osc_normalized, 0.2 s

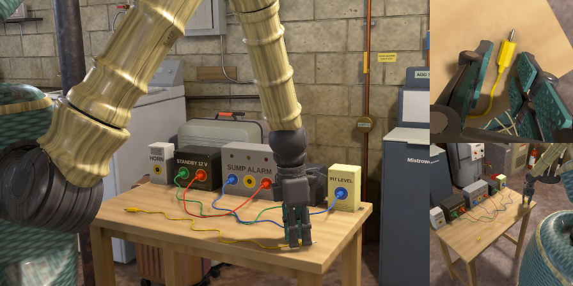R 589 -351 28, 6 -6 -100, -66 -75 1, 30. Camera -329 -994 507, 70 68 -22, 69 -72 -5

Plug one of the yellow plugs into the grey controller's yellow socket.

[-0.002, 0.004, -0.036, 0.000, 0.000, 0.000, 0.46]
